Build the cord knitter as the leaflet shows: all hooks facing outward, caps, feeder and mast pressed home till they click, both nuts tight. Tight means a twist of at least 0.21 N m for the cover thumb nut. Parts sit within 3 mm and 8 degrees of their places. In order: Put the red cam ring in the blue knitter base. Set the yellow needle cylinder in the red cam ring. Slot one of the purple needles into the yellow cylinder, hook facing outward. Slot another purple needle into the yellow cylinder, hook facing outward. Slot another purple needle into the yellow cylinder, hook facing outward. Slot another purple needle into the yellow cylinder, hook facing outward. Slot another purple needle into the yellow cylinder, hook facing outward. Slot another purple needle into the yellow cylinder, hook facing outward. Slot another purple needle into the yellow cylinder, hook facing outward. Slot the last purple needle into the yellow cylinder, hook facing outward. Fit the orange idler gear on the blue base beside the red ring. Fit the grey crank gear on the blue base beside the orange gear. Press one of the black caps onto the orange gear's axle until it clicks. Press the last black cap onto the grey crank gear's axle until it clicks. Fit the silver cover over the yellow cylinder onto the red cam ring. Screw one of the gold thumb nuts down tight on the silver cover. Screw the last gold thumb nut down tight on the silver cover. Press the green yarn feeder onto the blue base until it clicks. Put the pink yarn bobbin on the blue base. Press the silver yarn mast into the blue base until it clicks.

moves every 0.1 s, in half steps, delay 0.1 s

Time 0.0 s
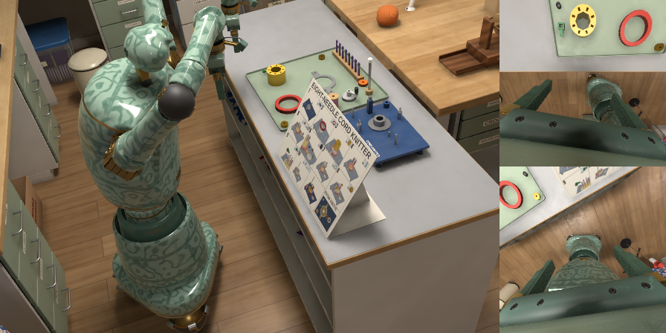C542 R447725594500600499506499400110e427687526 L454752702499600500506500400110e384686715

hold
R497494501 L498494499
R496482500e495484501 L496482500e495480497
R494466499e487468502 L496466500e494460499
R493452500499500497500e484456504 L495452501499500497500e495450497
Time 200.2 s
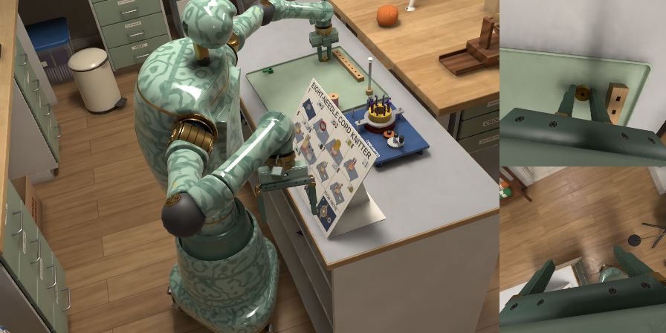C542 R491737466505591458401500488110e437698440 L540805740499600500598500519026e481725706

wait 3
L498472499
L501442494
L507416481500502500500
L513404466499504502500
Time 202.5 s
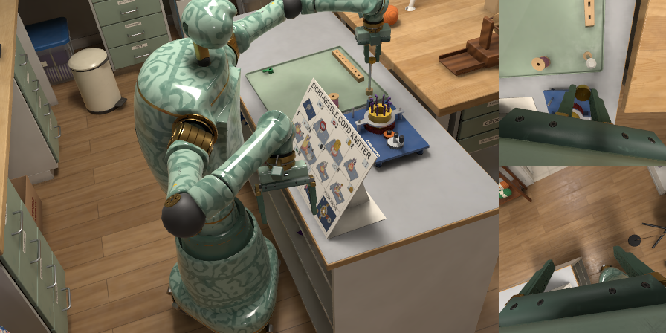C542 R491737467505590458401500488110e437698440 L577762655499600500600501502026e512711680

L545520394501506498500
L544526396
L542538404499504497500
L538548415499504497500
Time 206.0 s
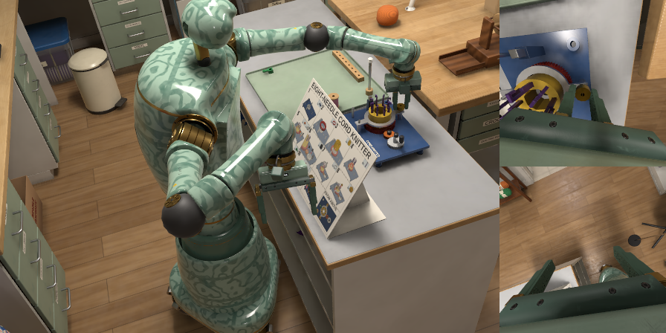C542 R491737466505591458401500488110e437698440 L592786621500600500600500496026e525723647

hold
L500500500
hold
L500500500500508500500
L500500500500550500500
L498500499500594500500
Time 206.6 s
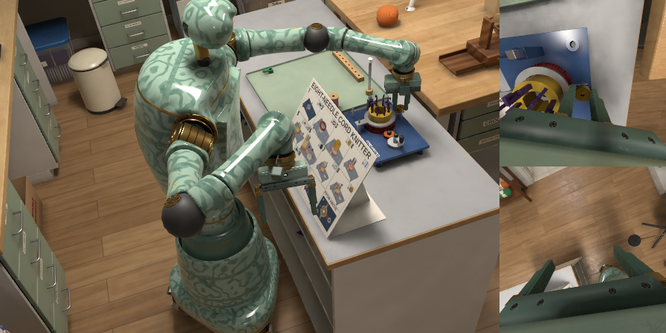C542 R491737466505591458401500488110e437698440 L591786621500600500599501487026e525724647

L498500499500610500500
L498500499500614500500
L498500499500618500500e499502497
L498500499500616500500
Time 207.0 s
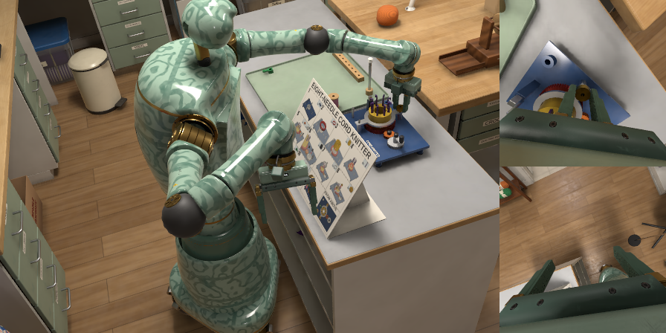C542 R491737466505591458401500488110e437698440 L592786621500600501556501417026e525725647

L498500499500616500500
L498500499500616500500
L497500501500618500500
L497500501500616500500
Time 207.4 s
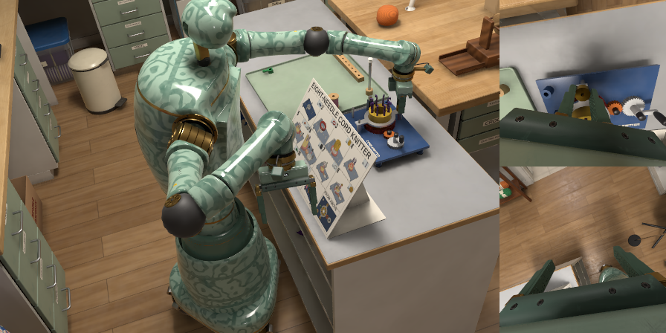C542 R491737466505591458401500488110e437698440 L592786621500600501470501405026e524727647

L497500501502616501500
L497500501502614501500e500500496
L497500501500614500500
L497500501500618500500
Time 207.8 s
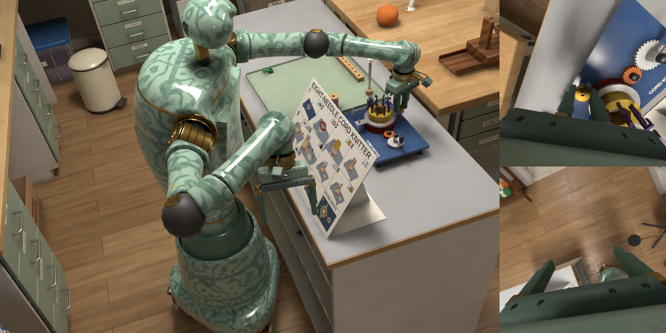C542 R491737466505591458401500488110e437698440 L591786620500600501407500463026e524728647

L497500501502618501500
L497500501500616500500
L497500501499614502500
L499500502502618501500
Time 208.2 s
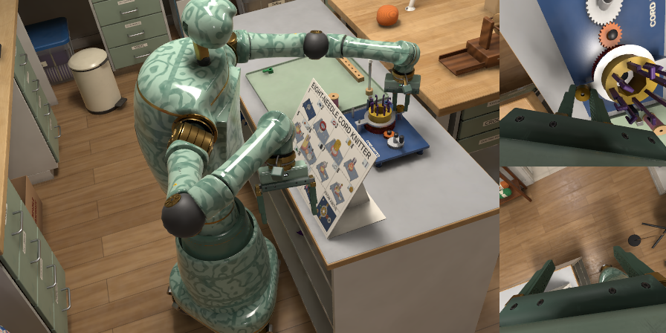C542 R491737466505591458401500488110e437698440 L591786620500600501413500549026e524730646

L499500502500618500500e501500503
L499500502500616500500
L499500502500616500500
L499500502500616500500
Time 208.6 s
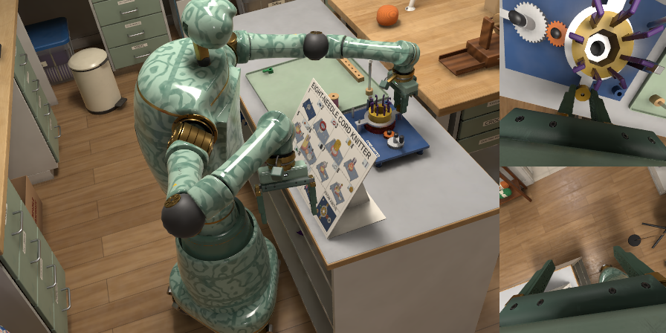C542 R491737466505591458401500488110e437698440 L591786621500600501484499599026e524731646

L499500502500618500500
L499500502500610500500
L499500502500566500500
L499500502500522500500
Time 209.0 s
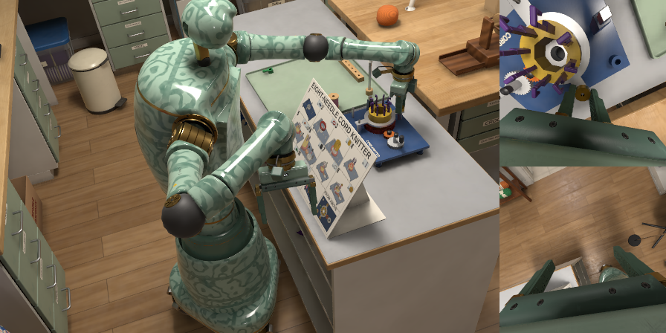C542 R491737466505591458401500488110e437698440 L591786621500600501562499579026e523732646

hold
hold
L499500502500500500510
L499500502500500500509
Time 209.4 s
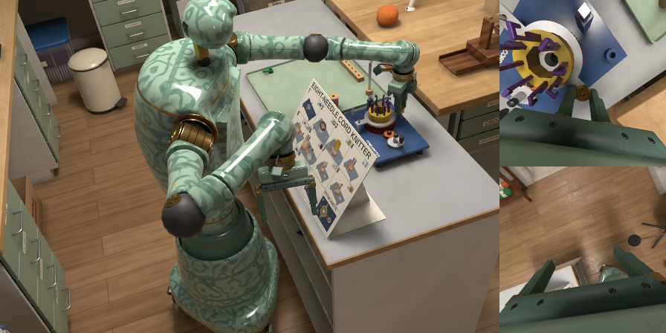C542 R491737466505591458401500488110e437698440 L591786621500600501565499576027e523732646

hold
hold
L498498499500492500500
L499498497500450500500
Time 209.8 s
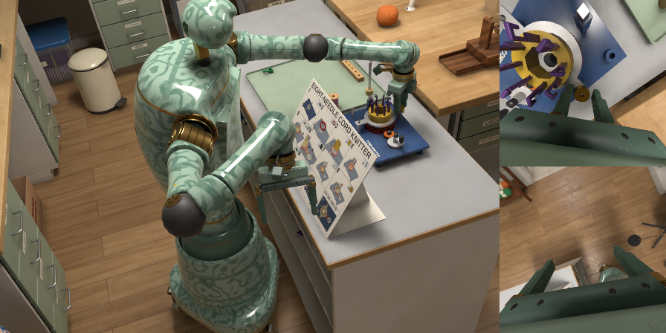C542 R491737466505591458401500488110e437698440 L591786621500600501563499578035e523732646

L498498499500406500500e503490499
L498498499500386500500
L500498500500386500500
L500500500500386500500
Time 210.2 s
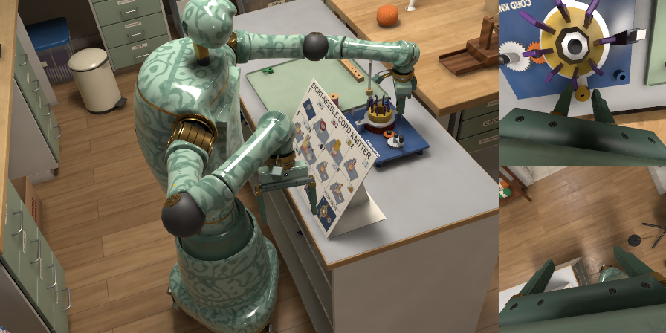C542 R491737466505591458401500488110e437698440 L591786621500600501489499599035e524730646

L500498500500382500500
L498498499500384500500
L498498499500384500500e502490504
L500498500500382500500
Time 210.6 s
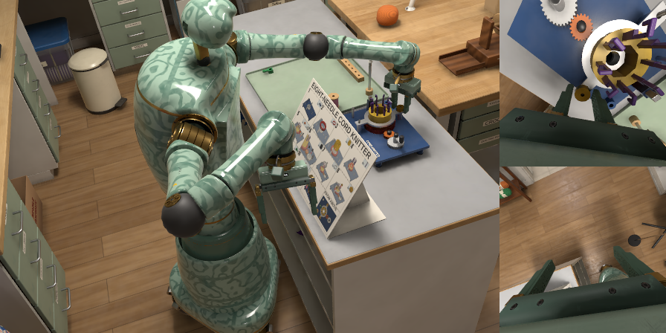C542 R491737466505591458401500488110e437698440 L591786620500600501415499553035e524729646

L499498502500384500500
L498498499500386500500
L500500500500384500500
L500500500500382500500
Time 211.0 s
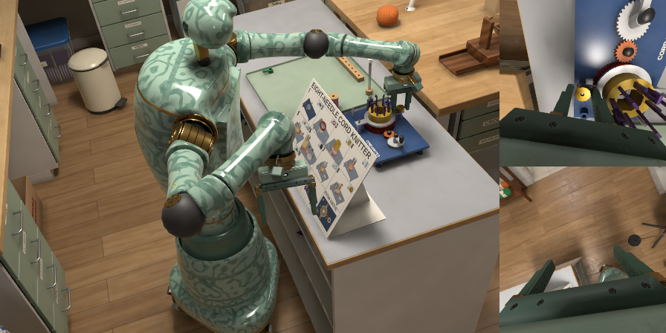C542 R491737466505591458401500488110e437698440 L591786620500600501406500467035e524728646

L499500502500384500500
L499498502500384500500e502488501
L497498501499384502500
L498498499500384500500
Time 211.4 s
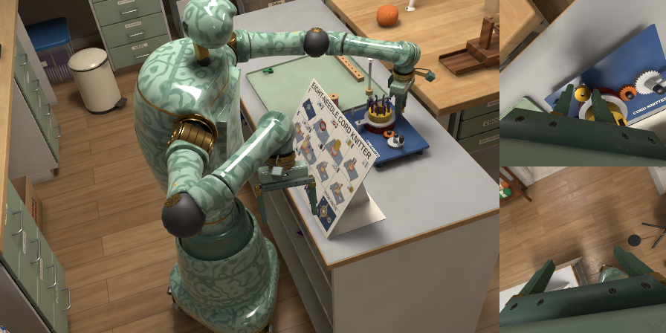C542 R491737466505591458401500488110e437698440 L591786621499600501467500406035e524726646

L500500500500384500500
L500498500500382500500
L497498501500384500500
L499498502500386500500e501488503
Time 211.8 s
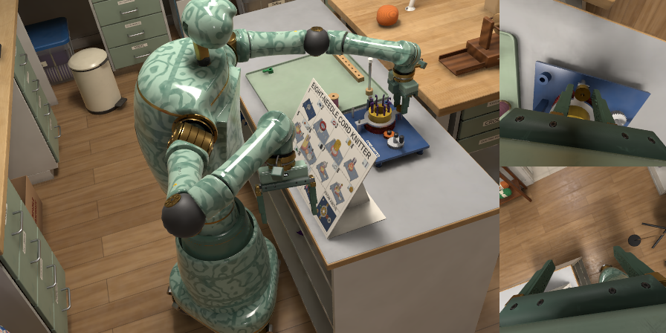C542 R491737466505591458401500488110e437698440 L591786621499600501554501416035e524726647

L499498502500386500500
L500498500500384500500
L500500500500394500500
L498498499499434497500
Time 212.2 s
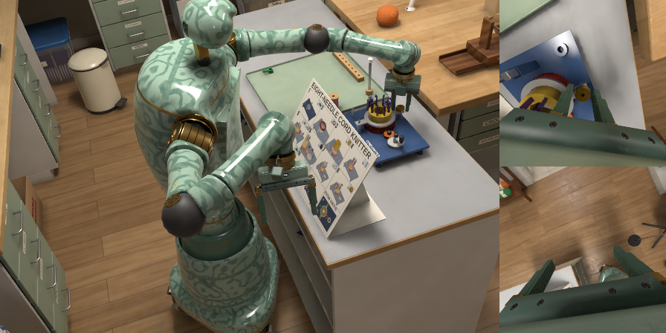C542 R491737466505591458401500488110e437698440 L592786621499600501599501486035e525724646

hold
L499498502500498500500
hold
hold
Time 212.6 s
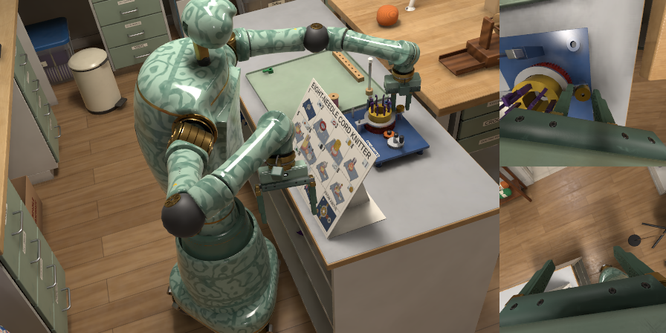C542 R491737466505591458401500488110e437698440 L591786621500600501600500496035e525724647

L498500499500500500488
hold
hold
hold
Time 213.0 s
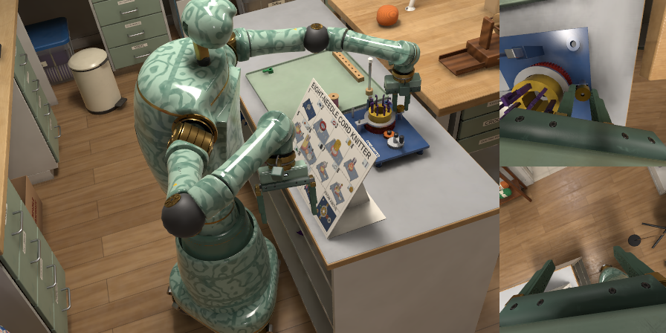C542 R491737466505591458401500488110e437698440 L591786621500600501600500496027e525724647

L500498500500508500500
L500498500500550500500
L500498500500594500500
L500498500500612500500
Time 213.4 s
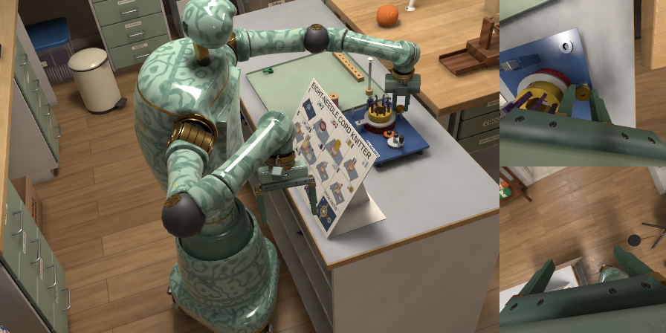C542 R491737466505591458401500488110e437698440 L591786621500600501591501459027e524725647

L500498500500616500500
L500498500500616500500e501500498
L500498500500616500500
L498498499500616500500
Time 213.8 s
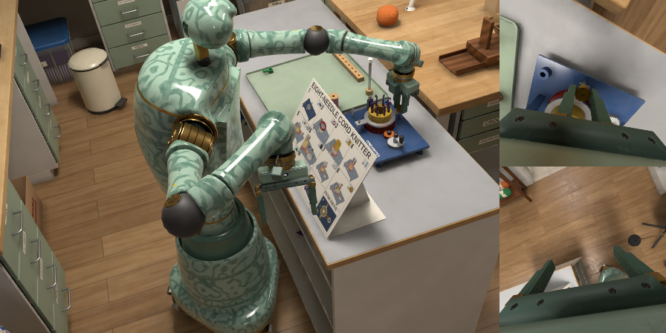C542 R491737466505591458401500488110e437698440 L591786621499600501525501403027e524726647

L498500499500614500500
L498500499500616500500
L498500499500618500500
L498500499500618500500
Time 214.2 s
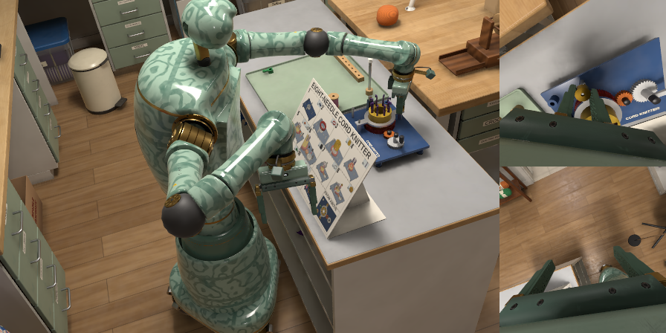C542 R491737466505591458401500488110e437698440 L591786621499600501440500420027e524728647

L497500501500616500500e500500500
L497500501500618500500
L497500501500616500500
L497500501500616500500
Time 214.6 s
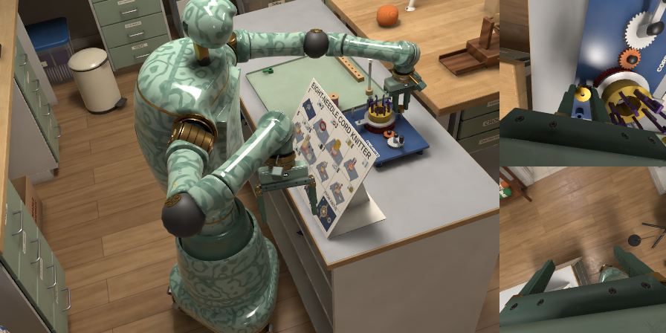C542 R491737466505591458401500488110e437698440 L591786621500600501400500497027e524728646

L497500501500614500500
L497500501500616500500
L497500501500616500500
L497500501500618500500
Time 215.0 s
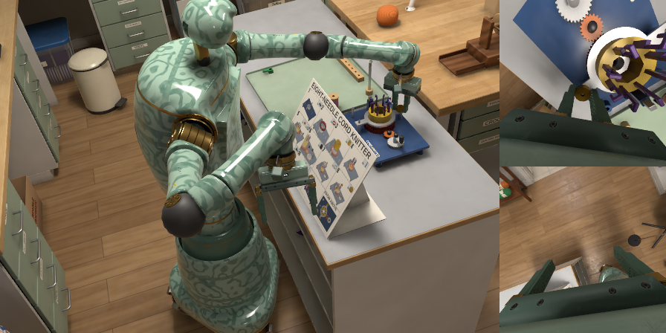C542 R491737466505591458401500488110e437698440 L591786621500600501435499576027e524730646

L499500502500616500500e500500500
L499500502500616500500
L499500502500614500500
L499500502500616500500
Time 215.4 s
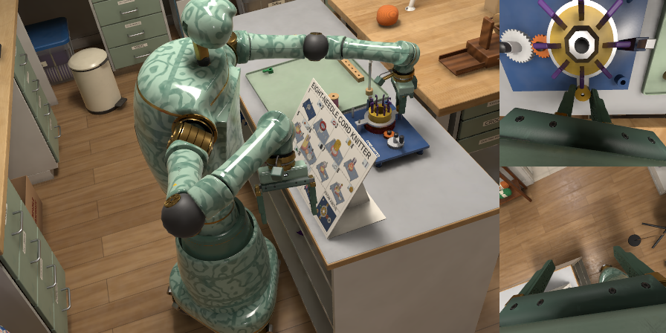C542 R491737466505591458401500488110e436698440 L591786621500600501517499598027e524731646

L499500502500610500500
L499500502500566500500
L499500502500522500500
hold
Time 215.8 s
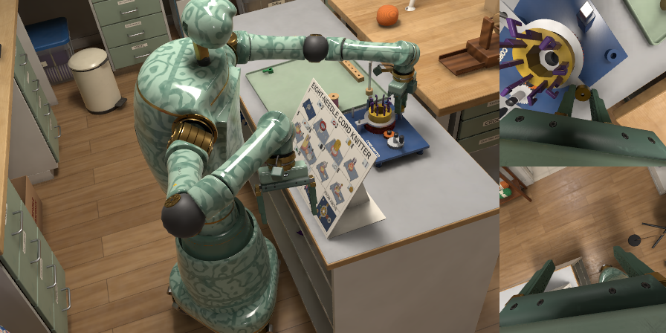C542 R491737466505591458401500488110e436698440 L591786621500600501565500576027e523732646

hold
L499500502500500500510
L499500502500500500508
hold
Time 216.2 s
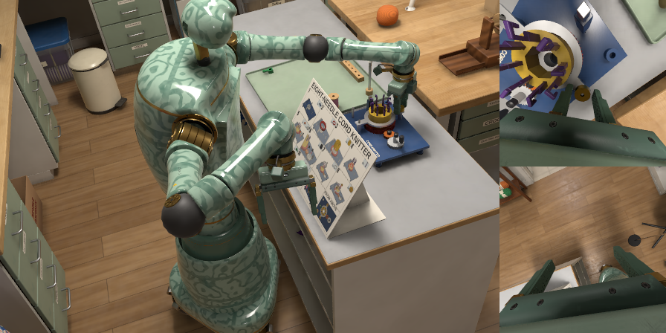C542 R491737466505591458401500488110e437698440 L591787621500600501565499576036e523732646

hold
L498498499500492500500
L498498499500450500500
L500498500500406500500e502492504
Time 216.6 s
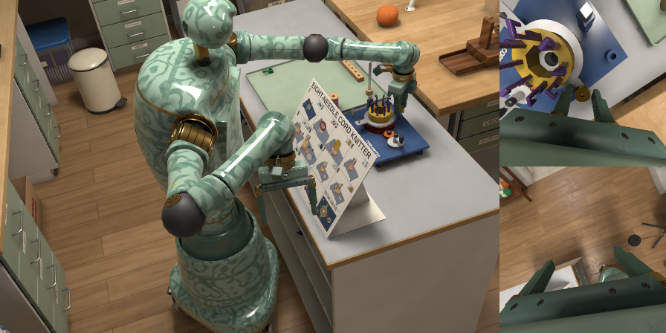C542 R491737466505591458401500488110e437698440 L591787621500600501552499586035e523732646

L500498500500386500500
L498498499500384500500
L498498499500384500500
L499498502500384500500
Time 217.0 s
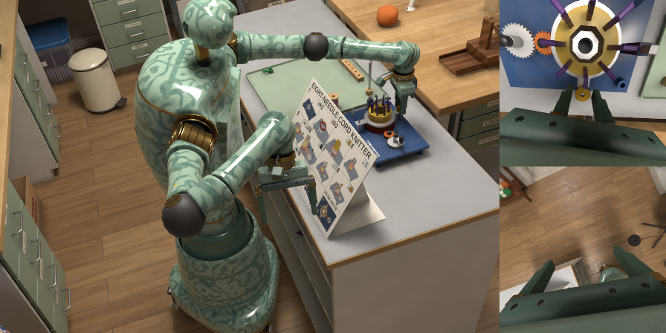C542 R491737466505591458401500488110e437698440 L591787621500600501467499594035e524731646

L500498500500384500500
L500500500500382500500e501490498
L498500499502384501500
L497498501502384501500
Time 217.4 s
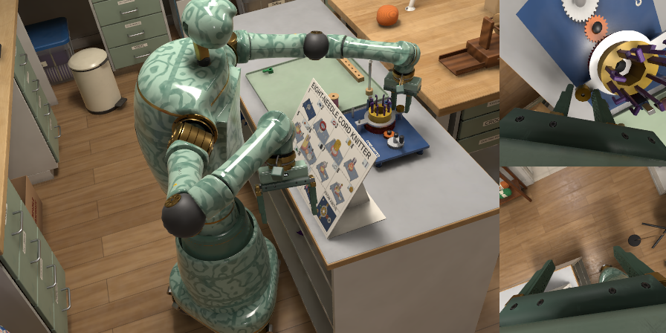C542 R491737466505591458401500488110e437698440 L591787621499600501405499533035e524729646

L499498502500384500500
L500498500500382500500
L500498500500384500500
L498498499500384500500e501490505
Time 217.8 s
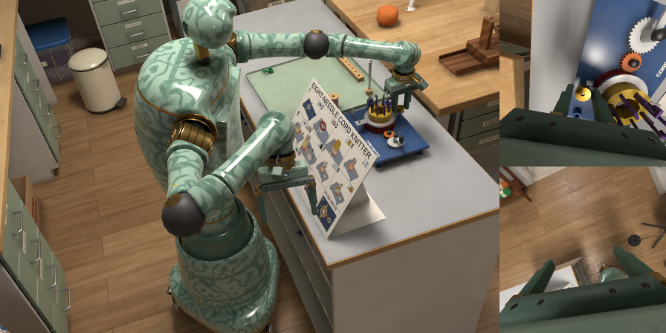C542 R491737466505591458401500488110e437698440 L591786621499600501416500446035e524728646

L497500501500384500500
L499500502500382500500
L500498500500386500500
L500498500500384500500
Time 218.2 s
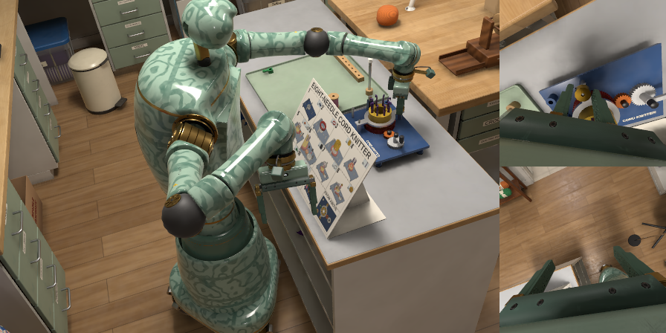C542 R491737466505591458401500488110e437698440 L591787621499600501489501401035e524727646

L499498502500384500500
L499500502500384500500e498488503
L498500499500384500500
L498498499500384500500
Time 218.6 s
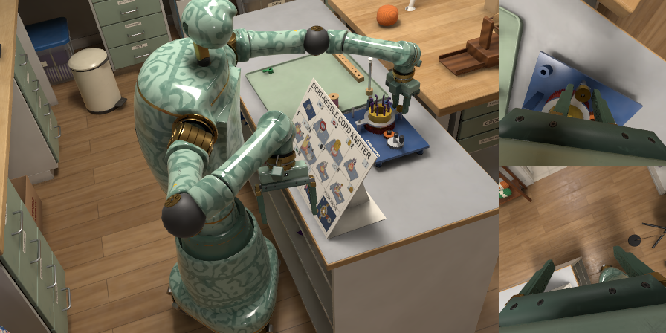C542 R491737466505591458401500488110e437698440 L591787621499600501571501430035e525725647

L498498499500386500500
L499498502500392500500
L499498502500432500500
hold
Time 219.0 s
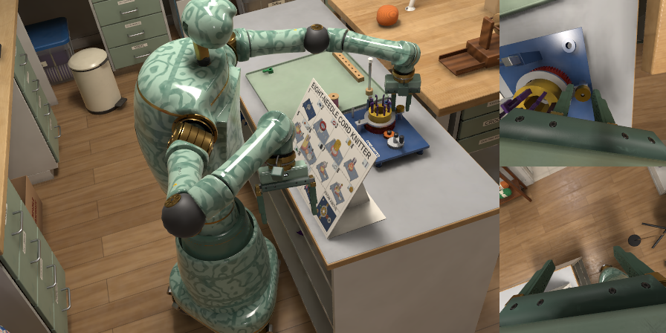C542 R491737466505591458401500488110e437698440 L591787621499600501600501495035e525724647

L500498500501498498500
hold
L500500500500500500500
hold
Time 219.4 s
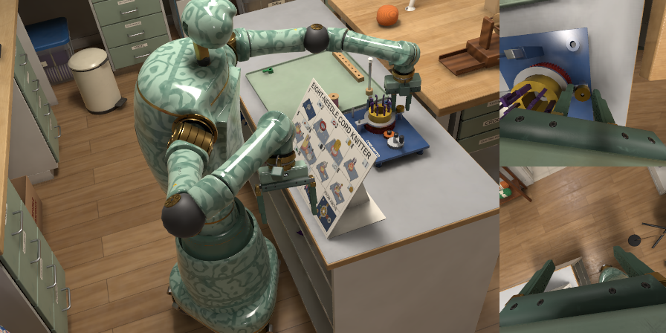C542 R491737466505591458401500488110e437698440 L592787621500600501600500496035e525724647

hold
L497498501500500500488
hold
hold
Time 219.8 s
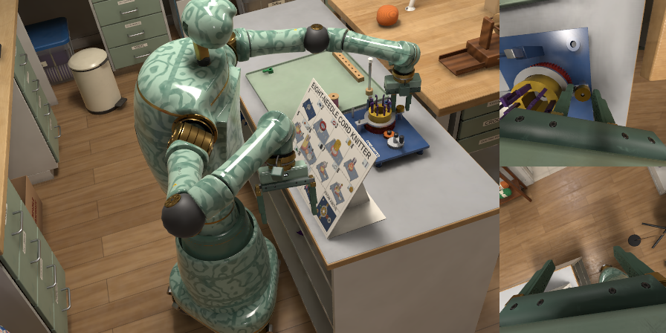C542 R491737466505591458401500488110e437698440 L591787621500600501600501496035e525724647

hold
hold
hold
hold
hold
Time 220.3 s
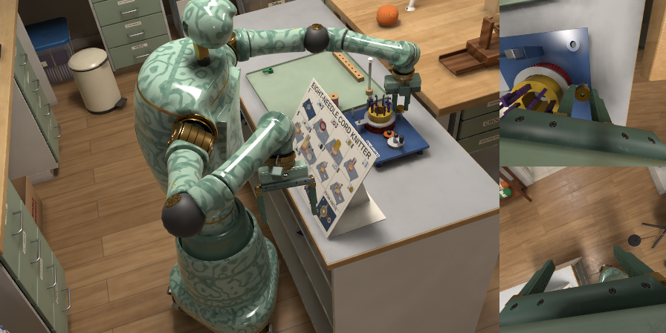C542 R491737466505591458401500488110e437698440 L591787621500600501600500496027e525724647

L500500500500508500500
L500500500500550500500
L500500500500594500500
L500500500500614500500
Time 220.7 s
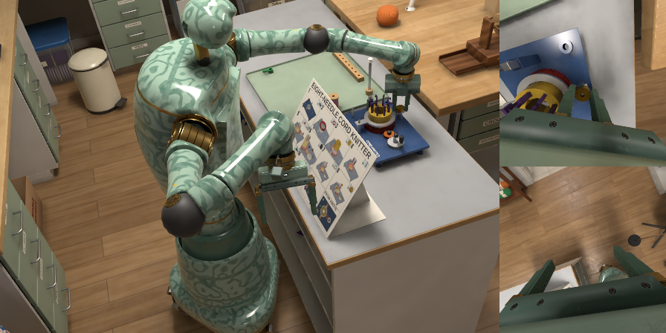C542 R491737466505591458401500488110e437698440 L591787621500600501591501460027e524725647

L498500499500616500500e500502500
L498500499499616502500
L498500499499616502500
L497500501500616500500
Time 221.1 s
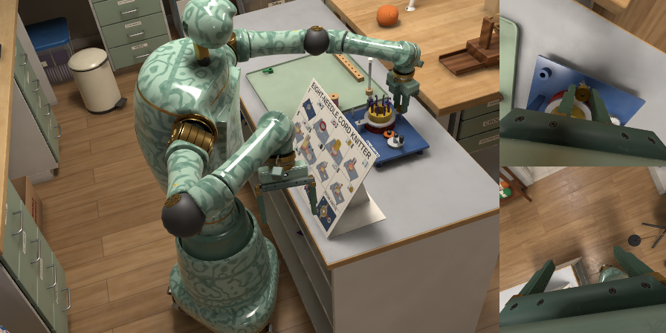C542 R491737466505591458401500488110e437698440 L592787621499600501525501403027e524726646

L497500501500616500500
L497500501500614500500
L497500501500616500500
L497500501500618500500e502500501
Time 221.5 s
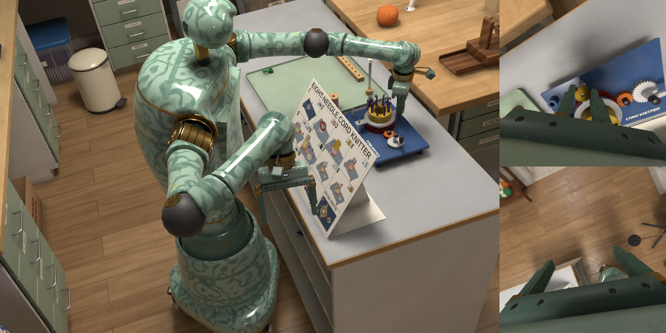C542 R491737466505591458401500488110e437698440 L592787621500600501441501420027e524728646

L497500501500616500500
L497500501500616500500
L499500502502616501500
L499500502502616501500
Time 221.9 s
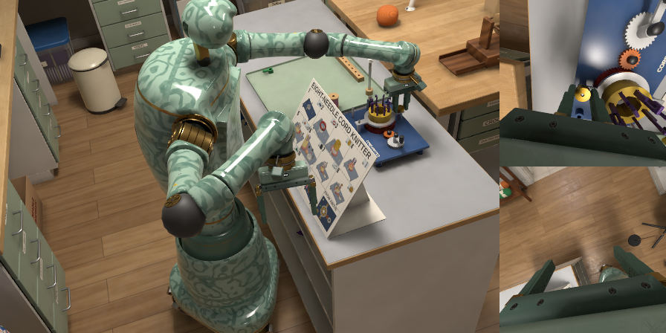C542 R491737466505591458401500488110e437698440 L591787620500600501400500496027e524729646

L499500502500616500500
L499500502500616500500
L499500502500616500500
L499500502500616500500
